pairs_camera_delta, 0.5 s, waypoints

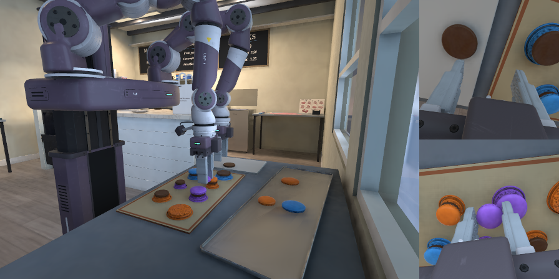R -12 108 644, 2 98 18, -37 17 -91, 34. L 45 65 874, 0 98 18, -37 17 -92, 64. Base. Camera 285, 0 -98 -18

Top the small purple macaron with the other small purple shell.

R: position x=-77 y=-8 z=+55 rotation rx=+0.3 ry=-0.1 rz=+0.1 grip=-2 | L: position x=+35 y=+6 z=+36 rotation rx=+0.3 ry=+0.0 rz=-0.2 | base forward=+0 left=+0 turn_left=+0.0
